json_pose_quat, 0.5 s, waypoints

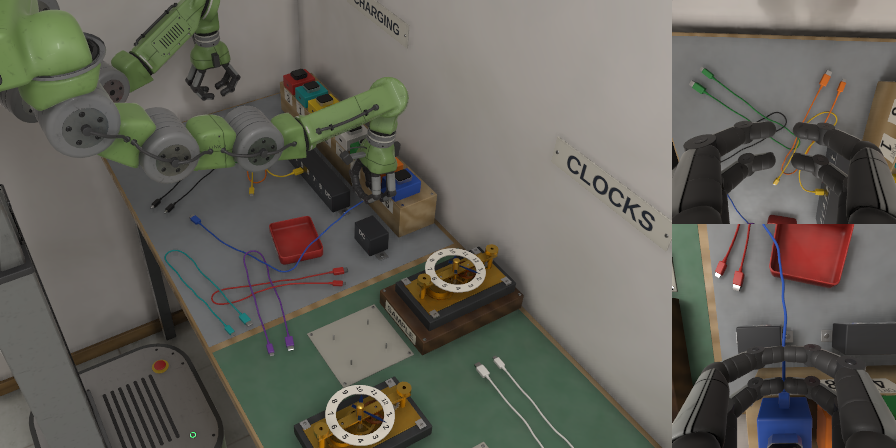R 636 -179 905, -15 0 -99, 0 100 0, 0, tips 18 -4 131, 18 5 131, -18 7 130, -18 -8 130. L 478 313 951, 0 0 -100, 100 0 0, 16, tips 18 16 131, 18 -16 131, -18 -16 131, -18 16 131. Base. Camera -35 -1227 1966, 36 64 -68, 87 -49 -1
{"right": {"position": [0.636, -0.179, 0.905], "rotation": [0.077, 0.001, -0.997, -0.001], "gripper": 0.000, "thumb": [0.018, -0.004, 0.131], "index": [0.018, 0.005, 0.131], "middle": [-0.018, 0.007, 0.130], "ring": [-0.018, -0.008, 0.130]}, "left": {"position": [0.478, 0.313, 0.951], "rotation": [0.001, -0.708, -0.706, -0.003], "gripper": 0.016, "thumb": [0.018, 0.016, 0.131], "index": [0.018, -0.016, 0.131], "middle": [-0.018, -0.016, 0.131], "ring": [-0.018, 0.016, 0.131]}, "base": [0.000, 0.000, 0.000]}

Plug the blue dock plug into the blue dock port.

{"right": {"position": [0.638, -0.180, 0.907], "rotation": [0.075, 0.002, -0.997, 0.000], "thumb": [0.018, 0.011, 0.116], "index": [0.018, -0.019, 0.108], "middle": [-0.018, -0.017, 0.109], "ring": [-0.018, 0.016, 0.110]}, "left": {"position": [0.478, 0.299, 0.950], "rotation": [0.001, -0.708, -0.706, -0.002]}}
